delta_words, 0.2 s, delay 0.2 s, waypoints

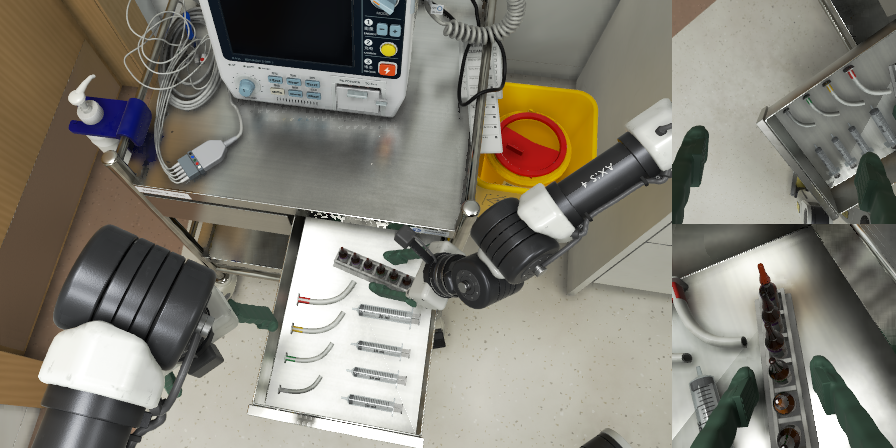R 20 974 277, -53 81 26, 43 0 90, 46. L -194 705 106, 0 100 0, 82 0 57, 124. Camera 1630, -7 93 36, 100 7 0

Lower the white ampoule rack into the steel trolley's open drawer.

R up 42 tipaway 0 L down 1 tipaway 0
